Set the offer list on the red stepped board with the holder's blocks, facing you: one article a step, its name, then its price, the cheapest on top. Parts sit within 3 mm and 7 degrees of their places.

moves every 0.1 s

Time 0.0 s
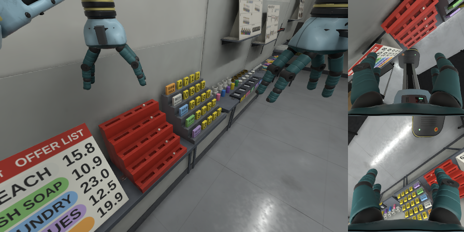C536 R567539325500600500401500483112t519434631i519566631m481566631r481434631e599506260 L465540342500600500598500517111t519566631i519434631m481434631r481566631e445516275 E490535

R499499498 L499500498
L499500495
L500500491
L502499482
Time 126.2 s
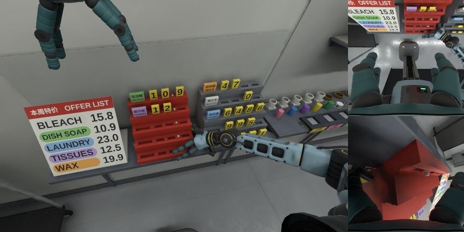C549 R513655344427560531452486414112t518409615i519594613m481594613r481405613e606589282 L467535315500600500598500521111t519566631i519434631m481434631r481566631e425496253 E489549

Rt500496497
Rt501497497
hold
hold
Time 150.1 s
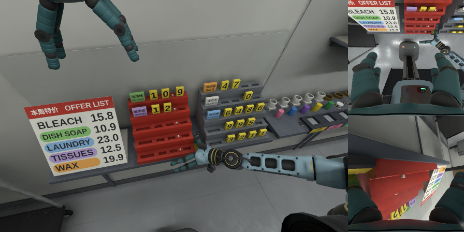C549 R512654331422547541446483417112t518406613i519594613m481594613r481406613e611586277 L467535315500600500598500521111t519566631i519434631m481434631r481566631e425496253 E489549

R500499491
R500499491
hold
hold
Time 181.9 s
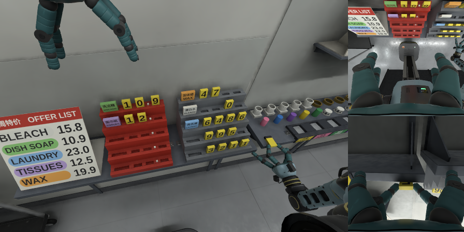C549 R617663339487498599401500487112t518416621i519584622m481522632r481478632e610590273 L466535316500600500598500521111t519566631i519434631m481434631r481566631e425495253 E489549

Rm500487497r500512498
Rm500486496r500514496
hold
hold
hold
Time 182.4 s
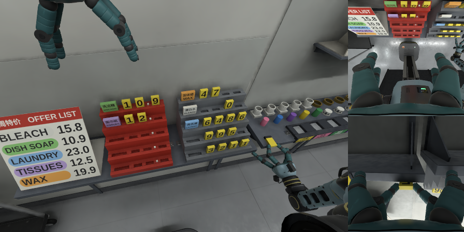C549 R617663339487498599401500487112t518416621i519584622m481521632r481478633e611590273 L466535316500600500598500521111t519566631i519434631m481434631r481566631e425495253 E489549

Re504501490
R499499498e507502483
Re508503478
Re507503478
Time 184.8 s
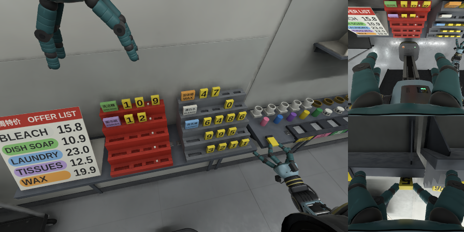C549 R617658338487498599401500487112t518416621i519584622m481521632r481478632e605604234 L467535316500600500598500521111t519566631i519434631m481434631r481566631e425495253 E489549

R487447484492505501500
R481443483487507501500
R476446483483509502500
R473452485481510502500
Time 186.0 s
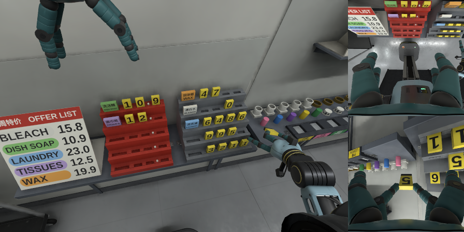C549 R598630333517555582402498522112t518416621i519584622m481521632r481478632e582609213 L467535316500600500598500521111t519566631i519434631m481434631r481566631e425496253 E489549

R476488522478508502500
R474481516478504501500
R473476510478497501500
R473473504478492501500
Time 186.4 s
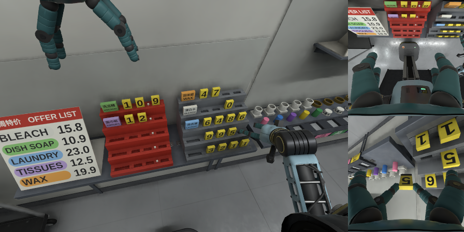C549 R591626339521573566404502528112t518416621i519584622m481521632r481478632e584617233 L467535316500600500598500521111t519566631i519434631m481434631r481566631e425495253 E489549

R471471498478488502500
R469471492478487502500
R467471486478486502500e517489554
R465472482479485502500e534475549
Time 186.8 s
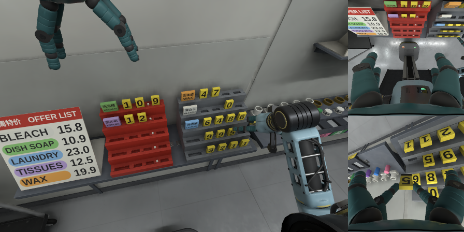C549 R581617337512586549401506515112t518416621i519584622m481521632r481478632e589615251 L467535316500600500598500521111t519566631i519434631m481434631r481566631e425495253 E489549

R464475478479485502500e557453544
R463478474478485502500e565437541
R463481473477486502500e555432542
R461483477476486502500e536435547
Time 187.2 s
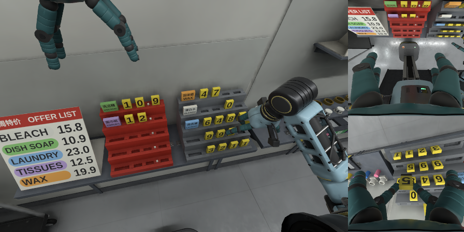C549 R570610331505594533400506499112t518416621i519584622m481521632r481478632e607599265 L467535315500600500598500521111t519566631i519434631m481434631r481566631e425495253 E489549

R456483486477487503500e515442554
R451482494479488503500e499451557
R445482500483491502500e484460558
R440483503488494502500e473469555
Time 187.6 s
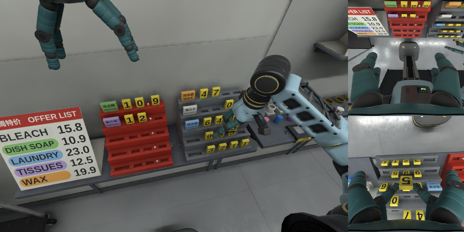C549 R553604327501600509402503483112t518416621i519584622m481521632r481478632e608583283 L467535315500600500598500521111t519566631i519434631m481434631r481566631e425495252 E489549

R436485504e465475551
R434486505e461477547
R433488508e458475543
R433489511e457471539
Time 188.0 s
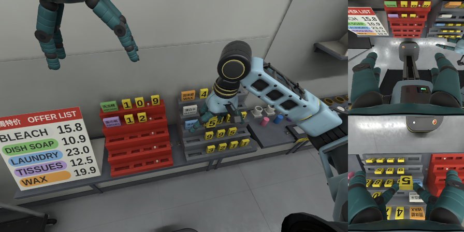C549 R533600329501600503402501480112t518416621i519584622m481521632r481478632e596575299 L467535315500600500598500521111t519566631i519434631m481434631r481566631e425495252 E489549

R433491514e454467535
R434493516e454464530
R435495519e450463526
R436498522e446469521
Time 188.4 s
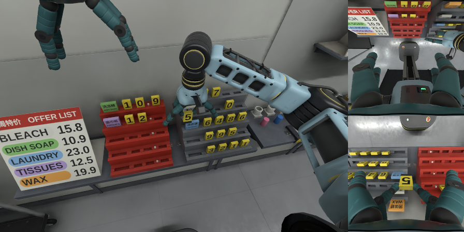C549 R512598334501600502402502480112t518416621i519584622m481521632r481478632e581565310 L467535315500600500598500521111t519566631i519434631m481434631r481566631e425495252 E489549

R438503526
R442508529
R450515529
R460522526
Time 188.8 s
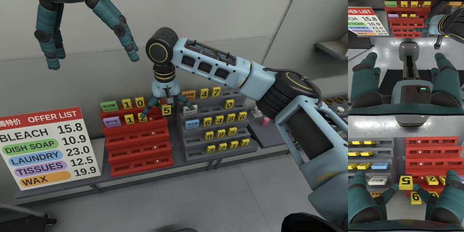C549 R494599343501600502402501480112t518416621i519584622m481521632r481478632e563559314 L467535315500600500598500521111t519566631i519434631m481434631r481566631e426495252 E489549

R472526520
R482526514
R491522507
R496516503
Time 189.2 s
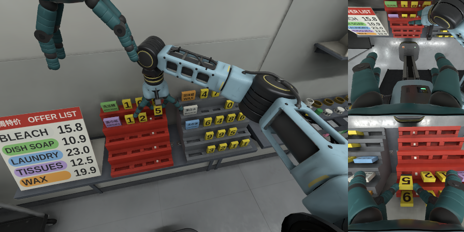C549 R487607348501600502402501480112t518416621i519584622m481521632r481478632e554562313 L467535315500600500598500521111t519566631i519434631m481434631r481566631e426495252 E489549

hold
hold
hold
hold
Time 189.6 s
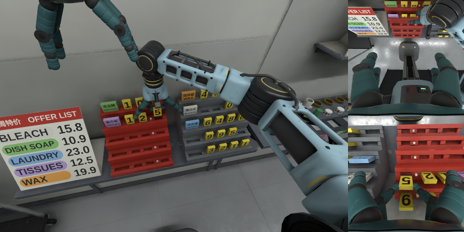C549 R486609349500600503402500480112t518416621i519584622m481521632r481478632e554563313 L467535315500600500598500521111t519566631i519434631m481434631r481566631e426495252 E489549

R500500499
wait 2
R501502498
R502504498
R502506498
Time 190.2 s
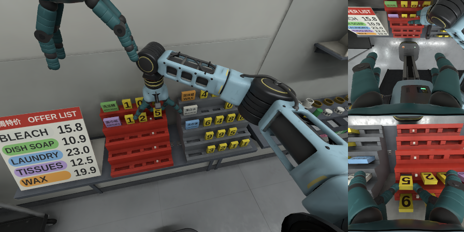C549 R486610349500600503402500480112t518416621i519584622m481521632r481478632e555563313 L467535315500600500598500521111t519566631i519434631m481434631r481566631e426495252 E489549

R502506499
R501507499
R501507499
R500507499
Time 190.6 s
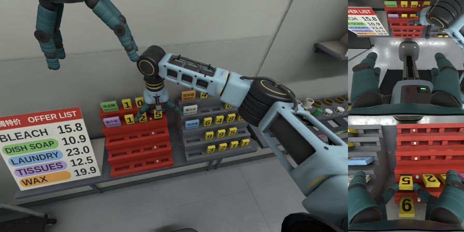C549 R487612349500600502402500480112t518416621i519584622m481521632r481478632e555564313 L467535315500600500598500521111t519566631i519434631m481434631r481566631e426495252 E489549

R500507499
R500507499
hold
hold
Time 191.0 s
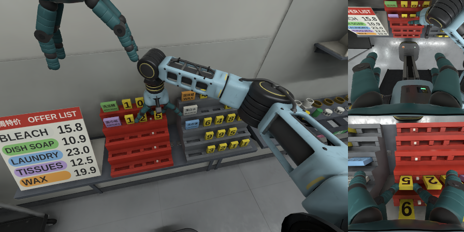C549 R486614349500600503402500480112t518416621i519584622m481521632r481478632e555565313 L467535315500600500598500521111t519566631i519434631m481434631r481566631e426495252 E489549

hold
Rt500507505i500496503m500506500r500494500
Rt500518510i500487508m500510500r500490500
Rt500517508i500490506m500510500r500490500
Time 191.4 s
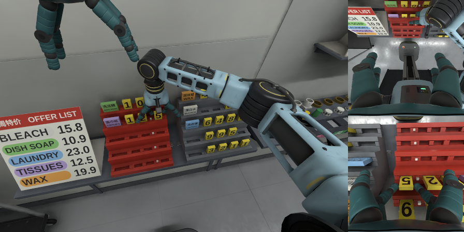C549 R486615349500600503402500480112t518426628i519578626m481527632r481473632e555565313 L467535315500600500598500521111t519566631i519434631m481434631r481566631e426495252 E489549

Rt500517507i500488507m500506500
Rt500514503i500491504m500500499r500500499
Rt500514502i500492503m500497499r500503499
Rt500511501
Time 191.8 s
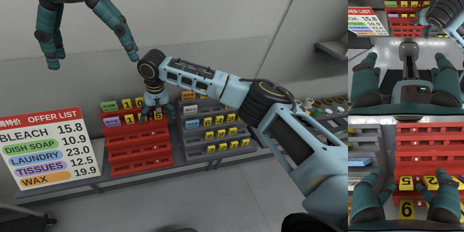C549 R486615349500600503402500480106t518445633i519567631m481529632r481471632e555565313 L467535315500600500598500521111t519566631i519434631m481434631r481566631e426495252 E489549

Rt500512500i500495501
Rt500511499i500495501
Rt500511499i500494502m500499500r500501500
Rt500507499i500494501
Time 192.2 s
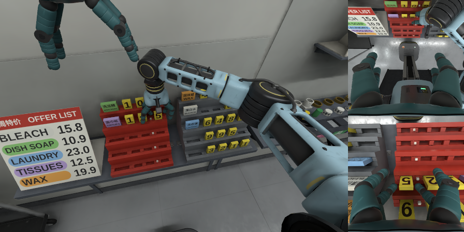C549 R486615349500600503402500480087t518458632i519562632m481528631r481472631e555565313 L467535315500600500598500521111t519566631i519434631m481434631r481566631e426495252 E489549

Rt500503499i500494501
hold
Ri500495500
Ri500495500
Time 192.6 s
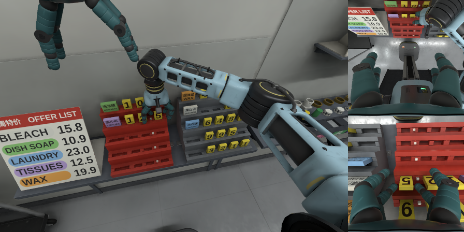C549 R486615349500600503402500480079t518460631i519555633m481527631r481473631e555565313 L467535315500600500598500521111t519566631i519434631m481434631r481566631e426495252 E489549

Ri500495500
R501500499i500495500
R502500499i500495500
Ri500495500
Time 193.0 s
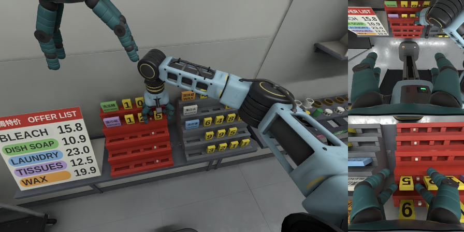C549 R487615349500600503402500480074t518460631i519550633m481527631r481473631e555565313 L467535315500600500598500521111t519566631i519434631m481434631r481566631e426495252 E489549

Ri500495499
Ri500495499
Ri500495499
Ri500495499
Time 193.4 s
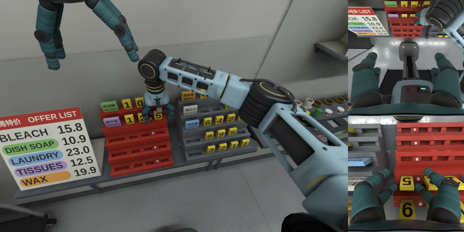C549 R487615349500600503402500480068t518460631i519544632m481527631r481473631e555565313 L467535315500600500598500521111t519566631i519434631m481434631r481566631e426495252 E489549

Ri500495499
R500497499i500497499
R500491498
R500484498
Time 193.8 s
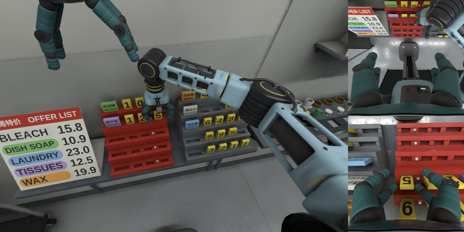C549 R487613349500600503402500480064t518460631i519540631m481527631r481473631e555565313 L467535315500600500598500521111t519566631i519434631m481434631r481566631e426495252 E489549

R501478496
R501479496
R501485497
hold
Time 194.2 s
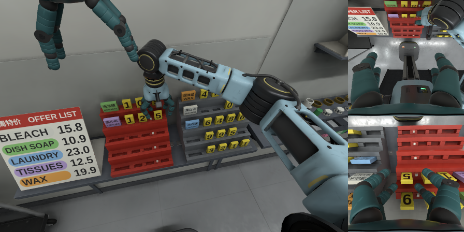C549 R487608348499600503402500480064t518460631i519540631m481527631r481473631e556563313 L467535315500600500598500521111t519566631i519434631m481434631r481566631e426495252 E489549

hold
hold
hold
R507496498t500501500i500499500m500512500r500488500
R515493497e514495501
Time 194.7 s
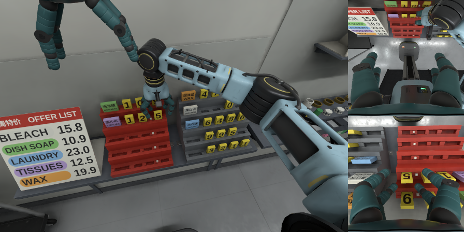C549 R487607348500600503402500480064t518460631i519540631m481527631r481473631e556562313 L467535315500600500598500521111t519566631i519434631m481434631r481566631e426495252 E489549

R531489499
R546487501501500500500
R557490506505500501500
R561496509510500502500
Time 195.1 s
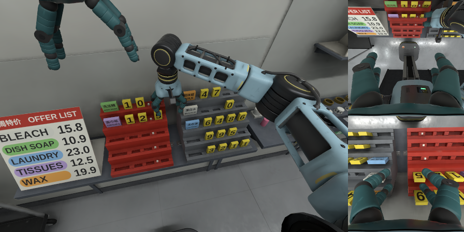C549 R499604349499600505402500480063t518461631i519540631m481539631r481461631e568561313 L467535315500600500598500521111t519566631i519434631m481434631r481566631e426495252 E489549

R557504512513500502500
R551510514515500502500
R539518513516500503500
R527523511516500503500
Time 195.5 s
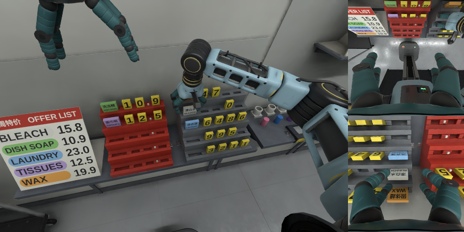C549 R516606354496598520402500480063t518461631i519540631m481539631r481461631e585563308 L467535315500600500598500521111t519566631i519434631m481434631r481566631e425495252 E489549

R516526506516500503500
R508525502515500503500
R503519499511500502500
R501513498
